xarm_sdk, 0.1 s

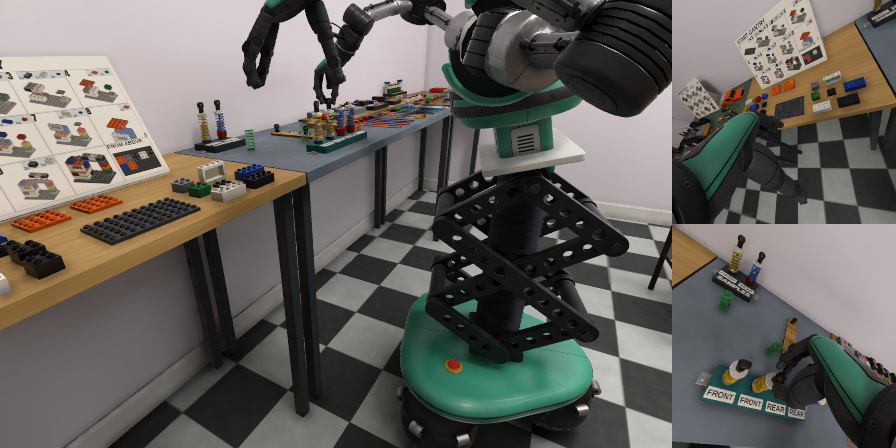R 502 -110 936, -1 0 -100, 91 -43 0, 21, tips 15 29 124, 23 65 125, 7 65 125, -9 40 60, -21 39 55. L 361 431 1021, -1 -1 -100, -98 -19 1, 96, tips 15 12 123, 21 -106 124, 4 -106 125, -13 -107 122, -28 -104 102. Base. Camera 139 951 1042, 29 -87 -41, -95 -30 -3
right.set_servo_cartesian([502.1, -110.5, 936.1, -179.7, 0.3, 64.8])
right.set_gripper_position(184)
right.move_thumb(14.7, 29.0, 124.4)
right.move_index(23.4, 64.7, 125.3)
right.move_middle(6.9, 64.9, 125.3)
right.move_ring(-9.5, 40.4, 60.5)
right.move_little(-21.1, 39.1, 54.7)
left.set_servo_cartesian([360.9, 431.4, 1021.3, 179.2, -0.4, -78.8])
left.set_gripper_position(850)
left.move_thumb(15.1, 12.0, 123.1)
left.move_index(21.1, -105.7, 124.2)
left.move_middle(4.0, -106.2, 125.3)
left.move_ring(-12.5, -106.9, 121.6)
left.move_little(-28.1, -104.4, 102.2)
base.move(0.0, 0.0, 0.0)

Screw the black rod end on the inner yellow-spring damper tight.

right.set_servo_cartesian([501.9, -109.9, 935.6, -179.7, 0.3, 93.6])
right.set_gripper_position(215)
right.move_thumb(14.8, 27.9, 124.3)
right.move_index(23.5, 66.8, 125.4)
right.move_middle(6.9, 65.8, 125.3)
right.move_ring(-10.0, 40.3, 64.9)
right.move_little(-21.1, 39.1, 58.6)
left.set_servo_cartesian([361.5, 431.5, 1021.0, 179.2, -0.4, -78.8])
base.move(0.1, 0.0, 0.0)
